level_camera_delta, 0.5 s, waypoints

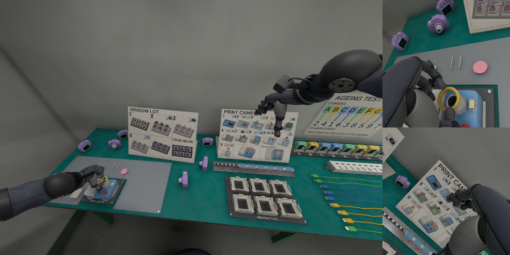R 261 270 347, 0 100 0, -11 0 99, 96, tips 15 -12 123, 21 106 124, 4 106 125, -13 107 122, -28 104 102. L -415 577 292, 11 99 5, 43 0 -90, 20, tips 17 -22 107, 17 -69 108, 6 -45 63, -10 -42 56, -22 -42 51. Base. Camera 657, 0 65 76, 100 0 0

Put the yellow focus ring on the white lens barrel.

R501500500 L501509500500500500485t500492497i501509496m500500500r500501501l500500500 B500500500
